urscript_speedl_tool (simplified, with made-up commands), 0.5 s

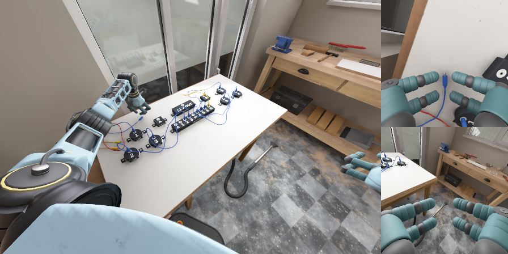R 531 358 180, 36 36 86, 92 -27 -27, 25, tips 19 -21 109, 19 21 109, -19 21 109, -19 -21 109. L -302 540 566, 0 100 0, 91 0 -42, 18, tips 19 18 108, 19 -16 108, -19 -16 108, -19 16 107. Base. Head 22 50. Camera 591, 0 76 64, 100 0 0

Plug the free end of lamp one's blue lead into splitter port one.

right: speedl(in_tool([0.000, 0.000, 0.000, 0.00, 0.00, 0.00]), a=5)
right: rq_move(197)
right: set_thumb([0.000, 0.000, 0.000])
right: set_index([0.000, 0.000, 0.000])
right: set_middle([0.000, 0.000, 0.000])
right: set_ring([0.000, 0.000, 0.000])
left: speedl(in_tool([0.000, 0.001, -0.001, 0.00, 0.00, 0.00]), a=5)
left: rq_move(210)
left: set_thumb([0.000, 0.003, 0.003])
left: set_index([0.000, -0.007, 0.004])
left: set_middle([0.000, -0.007, 0.004])
left: set_ring([0.000, 0.008, 0.004])
set_base([0.000, 0.000, 0.000])
set_head([0.00, 0.00])
